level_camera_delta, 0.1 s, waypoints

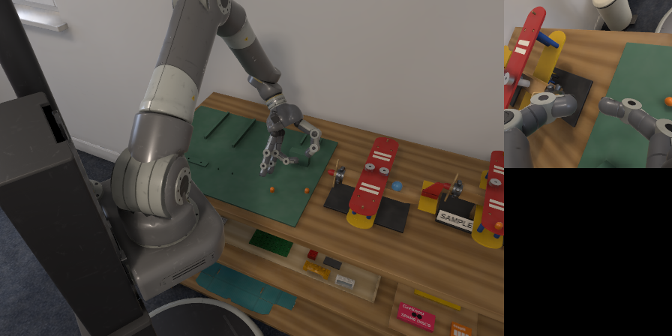R 139 739 850, 40 65 -64, -83 56 5, 25, tips 0 -25 158, 30 124 157, 0 23 160, -30 124 157. Base. Camera 1636, -1 67 74, 100 2 0

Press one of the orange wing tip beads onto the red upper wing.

R480504499526529503501t500499500i500500500m500500500r500500500
